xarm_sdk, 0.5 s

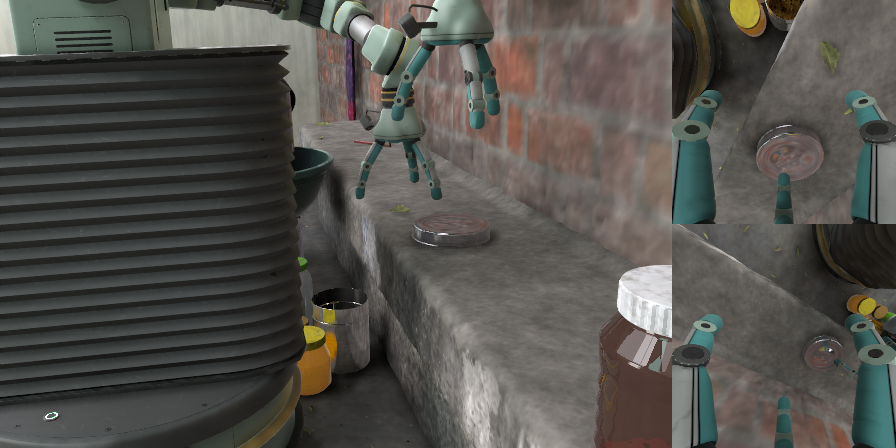R 499 -166 639, 0 0 -100, 0 100 0, 142, tips 0 -82 147, 71 41 147, -71 41 147. L 495 112 472, 5 0 -100, 50 87 3, 142, tips 0 82 146, 71 -41 147, -71 -41 147. Camera 204 -1018 742, 14 95 -28, 99 -15 -4
right.set_servo_cartesian([498.8, -166.2, 638.6, -180.0, -0.1, 180.0])
right.set_gripper_position(850)
right.move_thumb(0.0, -81.8, 146.7)
right.move_index(70.7, 40.8, 146.7)
right.move_middle(-70.7, 40.8, 146.7)
left.set_servo_cartesian([495.4, 112.3, 472.1, 178.5, 2.4, 150.0])
left.set_gripper_position(850)
left.move_thumb(0.0, 81.7, 146.3)
left.move_index(71.1, -41.0, 146.6)
left.move_middle(-71.2, -41.2, 146.5)

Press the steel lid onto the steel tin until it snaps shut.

right.set_servo_cartesian([498.9, -166.5, 638.6, -180.0, -0.1, 180.0])
left.set_servo_cartesian([557.2, 28.8, 472.4, 178.5, 2.8, 150.0])
left.move_index(70.9, -41.1, 146.3)
left.move_middle(-70.8, -41.2, 146.3)
